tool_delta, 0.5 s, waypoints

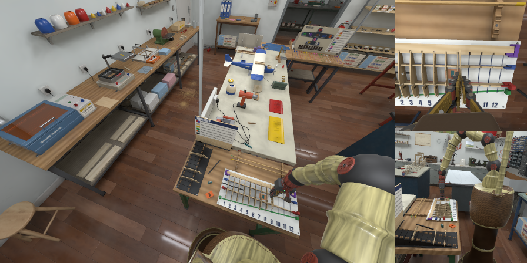R 486 947 231, -3 100 -5, 96 2 -27, 2. Base. Camera 1041, 0 78 62, 100 0 0

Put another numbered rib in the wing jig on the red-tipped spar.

R490525526499499508498 B500500500
